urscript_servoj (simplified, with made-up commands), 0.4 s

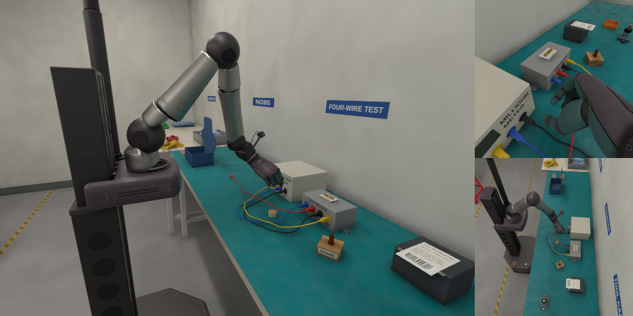R joints 22 45 35 122 64 -57 11, 539 -35 96, 54 12 -84, 22 -98 0, 9, tips 15 30 124, 15 65 125, 6 43 73, -10 40 65, -21 40 59. Torso joints 681. Base. Camera 46 -779 444, 38 89 -27, 92 -39 1
servoj([0.3835, 0.7775, 0.6039, 2.1336, 1.1174, -0.9932, 0.1992])
rq_move(231)
set_thumb([0.015, 0.030, 0.124])
set_index([0.015, 0.065, 0.125])
set_middle([0.006, 0.043, 0.073])
set_ring([-0.010, 0.040, 0.065])
set_little([-0.021, 0.040, 0.059])
set_torso([0.681])
set_base([0.000, 0.000, 0.0000])

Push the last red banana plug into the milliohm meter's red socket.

servoj([0.3264, 0.7622, 0.6650, 2.2627, 0.7578, -0.9022, 0.2134])
set_index([0.014, 0.064, 0.125])
set_middle([0.006, 0.043, 0.074])
set_ring([-0.010, 0.040, 0.066])
set_little([-0.021, 0.039, 0.060])
set_base([0.000, 0.000, 0.0005])
